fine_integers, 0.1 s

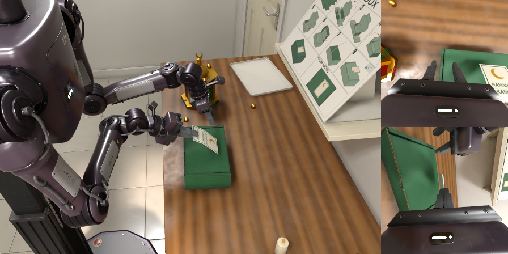R 436 117 1041, 86 14 -49, 50 -3 87, 0. L 515 255 990, 34 -2 -94, -5 -100 0, 40. Base. Camera 393 -677 1796, 3 74 -67, 100 -8 -4
43613,11716,104115,15678,16595,10671,22,51542,25484,99029,30835,-829,5427,3999,0,0,0

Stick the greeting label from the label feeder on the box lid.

43235,12402,104137,15701,16605,10669,144,51529,25510,99025,30833,-831,5425,4000,-15,-5,-4
